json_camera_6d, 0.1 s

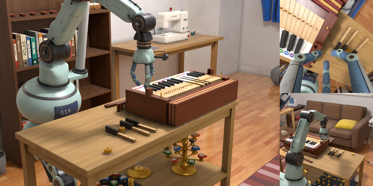R 17 -43 1578, 0 95 32, -69 23 -69, 29, tips 0 -23 147, 20 11 147, -19 11 147. Base. Camera 602, -1 -95 -30
{"arm": {"position": [0.017, -0.043, 1.578], "rotation": [0.727, 0.215, -0.652, -0.686, 0.231, -0.689], "gripper": 0.029, "thumb": [0.000, -0.023, 0.147], "index": [0.020, 0.011, 0.147], "middle": [-0.019, 0.011, 0.147]}, "base": [0.000, 0.000, 0.000]}

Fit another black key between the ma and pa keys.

{"arm": {"position": [-0.018, -0.008, 1.538], "rotation": [0.733, 0.206, -0.648, -0.680, 0.224, -0.698], "gripper": 0.029, "thumb": [0.000, -0.023, 0.147], "index": [0.020, 0.011, 0.147], "middle": [-0.020, 0.011, 0.147]}, "base": [0.000, 0.000, 0.000]}
